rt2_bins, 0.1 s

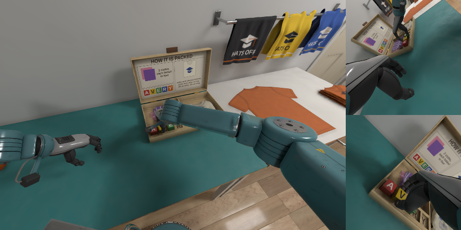R 525 127 840, 0 0 -100, 88 48 0, 27, tips 15 27 124, 21 69 125, 4 69 125. L 323 351 877, 0 0 -100, -89 45 0, 47, tips 15 -16 124, 22 -78 125, 4 -78 125. Base. Head 10 47. Camera 161 13 1327, 68 12 -73, 17 -99 0

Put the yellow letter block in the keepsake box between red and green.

0 128 128 128 128 128 128 182 129 127 128 128 130 128 128 130 128 128 128 128 128 128 128 130 128 128 128 128 128 128 128 128 128 128 128 128 128 128
